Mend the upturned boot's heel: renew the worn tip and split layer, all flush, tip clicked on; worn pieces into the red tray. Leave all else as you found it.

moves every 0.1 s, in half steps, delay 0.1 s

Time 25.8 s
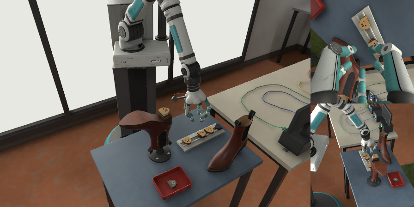C538 R552686468522595479580494559054t500465647i533489647m521528647r479529647l466489647e501547527

R458402475490508496500
R454404475500508504500
R449408471510506512500
R441416469518506518500
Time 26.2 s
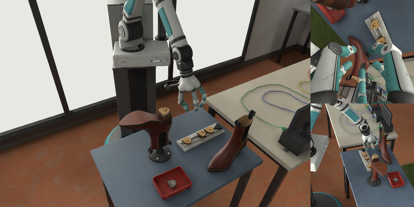C538 R543666462522594473584496555054t500465647i533489647m521528647r479529647l467489647e488536538

R427430467526506522500
R415450464530506523500
R405476464528504521500
R405502468524502516500
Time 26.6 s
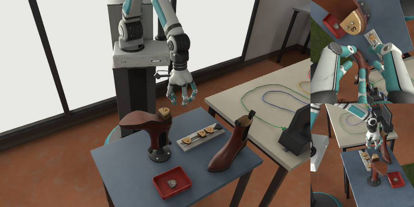C538 R526653455507599490586499551054t500465647i533489647m521528647r479529647l467489647e482535538

R422528477516502510500
R446544485
R474546495502500502500
R492536502
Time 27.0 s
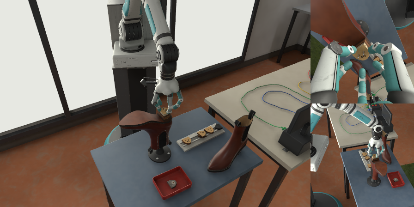C538 R512659450501600500587500550054t500465647i533489647m521528647r479529647l467489647e481538530

R498518502
R498504502
hold
hold
Ri490504501l510503501
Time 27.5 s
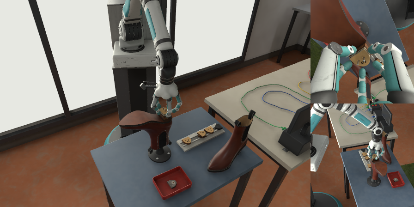C538 R511663451500600500586500550054t500465647i533489647m521528647r479529647l467489647e482540527

Ri491503501
Ri490504501l511503500
Ri488504498l513504497
Ri487504498l515504496
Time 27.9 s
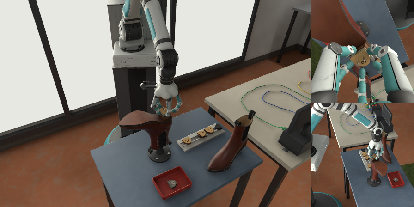C538 R511663450500600500586500550054t500465647i529491649m521528647r479529647l472492649e481540527

Ri485504496
Ri485503496
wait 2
R500486502
R500468502
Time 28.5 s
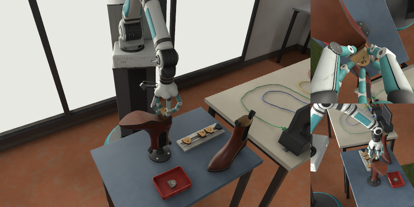C538 R511663450500600500587500550054t500465647i528492651m521528647r479529647l473492650e481540527

R498454502
R500450496
R505454470492500496500
R509466440484500494500
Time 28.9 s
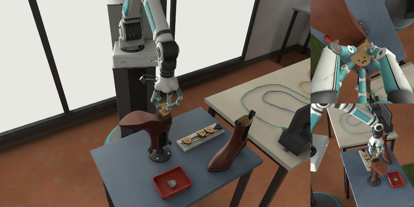C538 R512654449500600499586500550054t500465647i528493651m521528647r479529647l473494650e480538530

R510492418474502492500
R512520410464502487500
R512544416462502487500
R511562426466502487500
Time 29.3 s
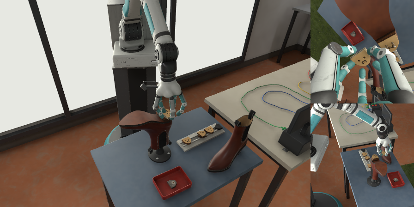C538 R515654431508597479587504549054t500465647i528493651m521528647r479529647l473494650e480539527

R509578436478502492500
R507586442494502498500
R505592448512502504500
R505596454526502508500
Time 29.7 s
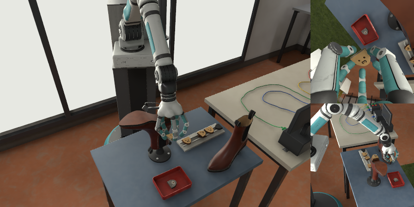C538 R518671416511595469588505547054t500465647i528493651m521528647r479529647l473494650e484548515

R505592462532502511500
R505586466534502511500
R505588468528502509500
R503596470520500506500
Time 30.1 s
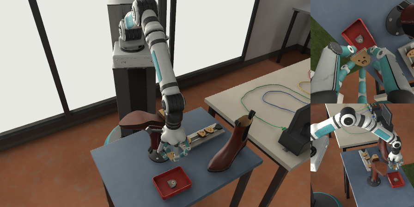C538 R519692408503600493588501547054t500465647i528493651m521528647r479529647l473494650e489571497

R503594474510500504500
R502588480
R500570488
R500548494
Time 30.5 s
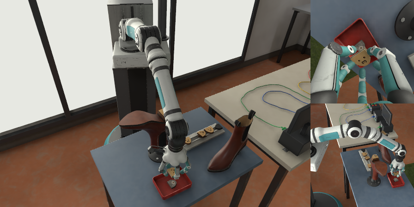C538 R520712403500600500589500547054t500465647i528493651m521528647r479529647l473494650e492595487

R498524498
hold
R498498502
hold
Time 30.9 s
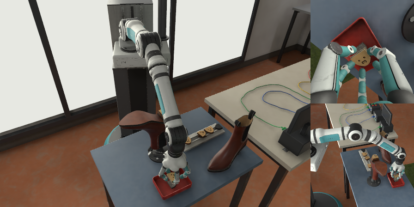C538 R520717402500600500589500546054t500465647i528493651m521528647r479529647l473494650e492601486

hold
R498512502
R498530502
R498542502502502500500
R500538500
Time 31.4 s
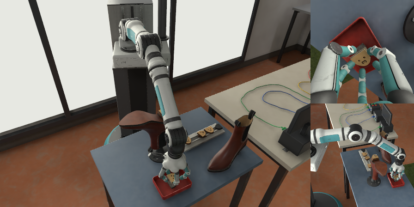C538 R520720403500600500589500546054t500465647i528493651m521528647r479529647l473494650e492604485

R498526502
hold
R498498502
hold
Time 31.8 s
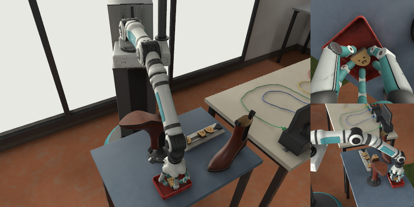C538 R520726402500600500589500546054t500465647i528493651m521528647r479529647l473494650e493610485

Ri487502495l513501495
Ri494501498l506501498
Ri500499500l499500500
Rt500499500i501499500m500501500r500501500
Rm501501500r499501500l499499500
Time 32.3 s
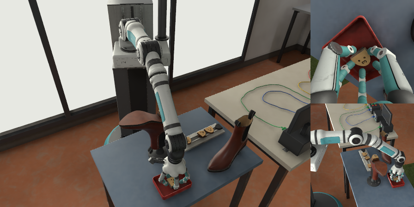C538 R520726402500600500589500546054t500465647i529493651m521528647r479529647l472494650e493610485

Rt500498500i501500500m501502500r499502500
Rt500497500i502499499m502502500r498502500l499499499
Rt500496500i504499499m503503500r497503500l497499499
Ri502499499m502502500r498502500l497498499
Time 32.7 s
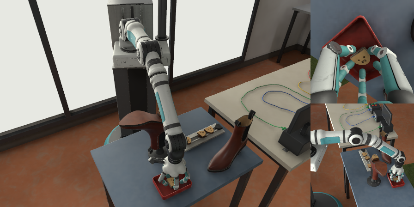C538 R520726402500600500589500546058t500463647i530492651m522530647r478530647l471493650e493610485

Rt500499500i500498498m500501500r500501500l498498498
Rt500502500i500498497m499499500r501499500l497497498
Rt500503500i503497497m498498500l495497498
Rt500503500r501498500l496498499
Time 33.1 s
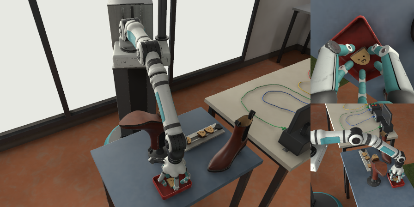C538 R520726402500600500589500546062t500461647i531491649m523532647r477532647l469491648e493610485

Rr501498500
hold
Rr501500500
R498484502t500496500i504499500m502503500r498503500l496498500
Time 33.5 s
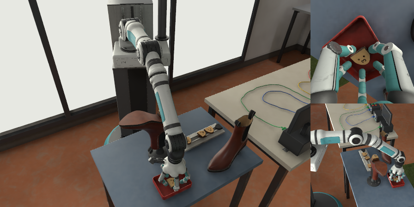C538 R520726402500600500589500546057t500463647i535489647m522530647r478530647l465489647e493610485

R500464502t500493500i507498500m504506500r496506500l493497500
R516456508498516500500t500493500
R538464519500538500500
R551476527500556500500
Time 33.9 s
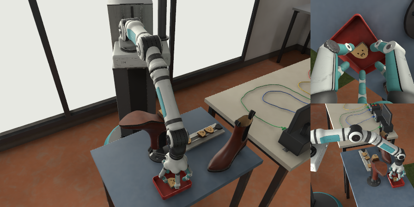C538 R522720403500600500593500538069t500457647i541487647m525534647r475535647l459487647e493605486

R553484531500566500500
R549490533500568498500
R541492535500570498500
R535494539500570500500
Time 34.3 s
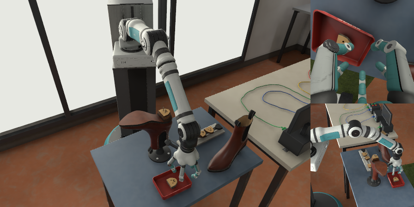C538 R534717410500600500600500491072t500456647i542487647m525535647r474536647l458486647e499600489

R531494541500570500500
R525494540500568500500
R521496542500568498500
R517496544502570498500
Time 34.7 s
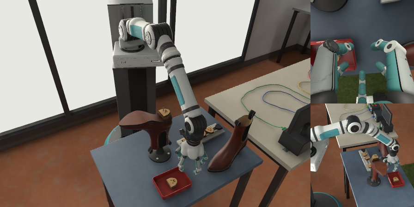C538 R540717418500600499582500442072t500456647i542487647m525536647r474536647l458486647e503594492

R513496544502570500500
R511496544500570500500
R509496544500570500500
R503496546500570500500
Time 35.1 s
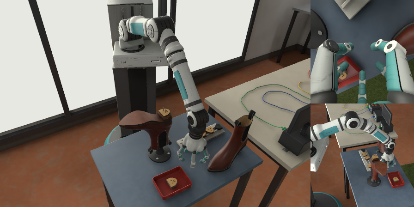C538 R544717428500600500542500409072t500456647i542487647m525536647r474536647l458486647e506588495

R503496546500568500500
R501496548500568498500
R497496548500570498500
R495496550500570500500
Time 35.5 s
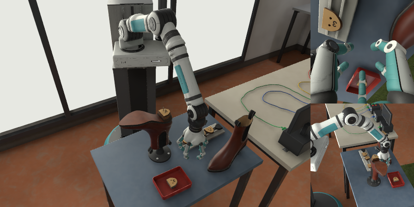C538 R544716437500600500491500400072t500456647i542487647m525536647r474536647l458486647e507581499

R495496552502570500500
R493496554502570500500
R491496556500568500500
R489498560500566500500
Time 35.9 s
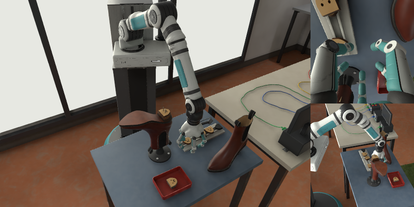C538 R543716448500600500443500418072t500456647i542487647m525536647r474536647l458486647e508575503

R489498564500564500500
R489504556500552500500
R489508542500536500500
R494506522500520500500
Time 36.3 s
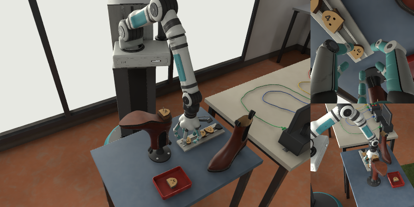C538 R541717460500600500414500449072t500456647i542487647m525536647r474536647l458486647e508569507

R496502508
hold
R498498502
hold
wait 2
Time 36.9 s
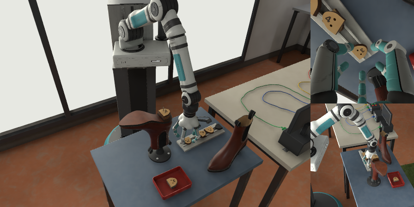C538 R541717462500600500411500454072t500456647i542487647m525536647r474536647l458486647e509569508

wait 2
R498518500
R498538500
R498542500
R498534500
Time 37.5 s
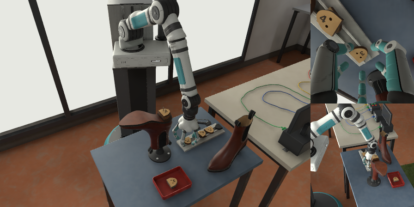C538 R541723462499600500411500454072t500456647i542487647m525536647r474536647l458486647e510572506

R498520502
hold
hold
hold
Ri491503502l509503502
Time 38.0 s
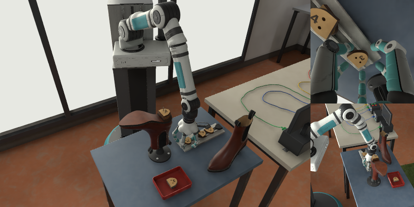C538 R541727462500600500411500454072t500456647i542487647m525536647r474536647l458486647e511576504

hold
Ri491503502l509503502
Ri489503500l512504500
Ri487504499l513504499
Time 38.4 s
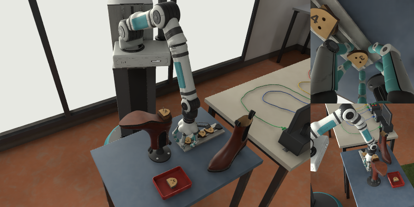C538 R541727462500600500411500454072t500456647i534489649m525536647r474536647l466489649e511576504

Ri487504498l514504498
Ri487504497l513504497
Ri485504496l516505495
Ri484503495l516504494
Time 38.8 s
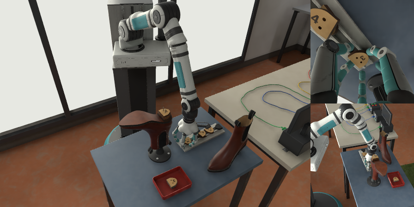C538 R541727462500600500411500454072t500456647i527492650m525536647r474536647l473493650e511576504

Rl515502495
hold
hold
R498482502
R498462502500498498500
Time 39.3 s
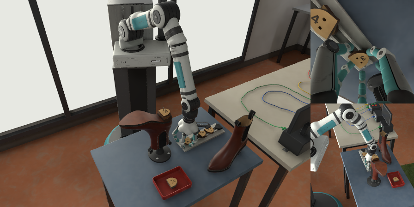C538 R541726462500600500411500454072t500456647i527493650m525536647r474536647l473494650e511576504

R500440504498490498500
R502424508494480496500
R506404512484468492500
R508392516476456488500
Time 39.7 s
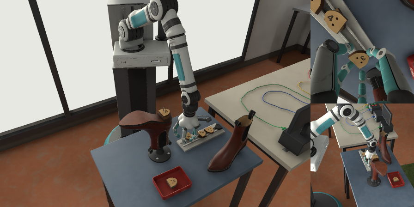C538 R541715462502600498415500447072t500456647i527493650m525536647r474536647l473494650e508566509

R504388518470448487500
R498388518466444489500
R492390514466442495500
R486390510470440501500
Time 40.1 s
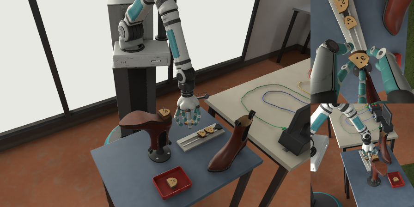C538 R542692465515597479440492421072t500456647i527493650m525536647r474536647l473494650e498547524

R476392502480438512500
R466394493490436522500
R456400485501438528500
R446408475511440532500
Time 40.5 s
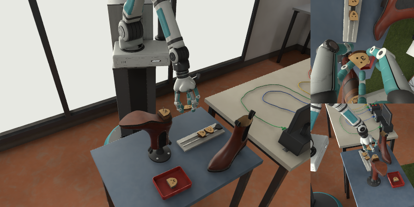C538 R538668465520594472483475405072t500456647i527493650m525536647r474536647l473494650e486535540

R433424461519442532500
R423440449523446530500
R417468442524454522500
R421496442520462516500
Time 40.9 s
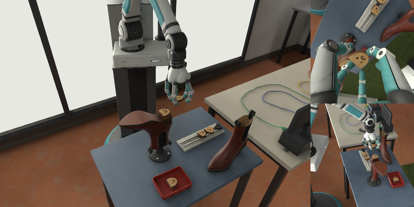C538 R525652458507599489529488405072t500456647i527493650m526536647r474536647l473494650e480533540

R441516457512472510500
R466522477506484504500
R486516494
R494504500500498500500
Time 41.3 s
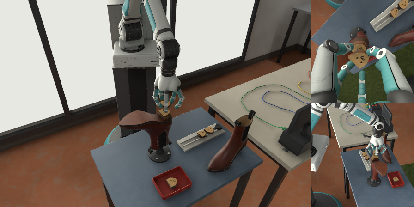C538 R512654449501600500549500413072t500456647i527493650m526536647r474536647l473494650e480538530

hold
hold
R496508502500504500500
R496518504500504498500
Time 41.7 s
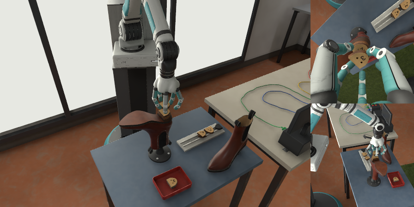C538 R512654449501600500550500414072t500456647i527493650m526536647r474536647l473494650e480538530

R496526504
R498526504
R498526502
R498522504
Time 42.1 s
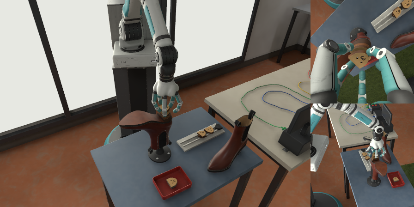C538 R511660449501600501549500413072t500456647i527493650m526536647r474536647l473494650e481539527

R498512504
R498502502
R498498502
hold
Ri489501496l512501496
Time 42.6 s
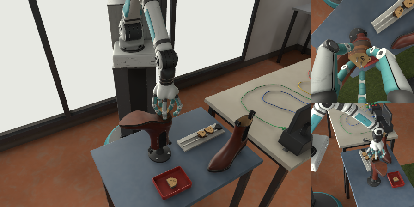C538 R512663449501600501549500413072t500456647i527493650m526536647r474536647l473494650e481540526

Ri496500499l504500499
Ri501500500l499500500
Rt500499500m501501500r499501500
Rt500498500i501500500
Rm501502500r499502500l499499499
Rt500496500i503499499m502503500r498503500l497499499
Rt500495500i504498498m503504500r497504500l496497498
Rt500497500i504497497m502502500r498503500l497497498
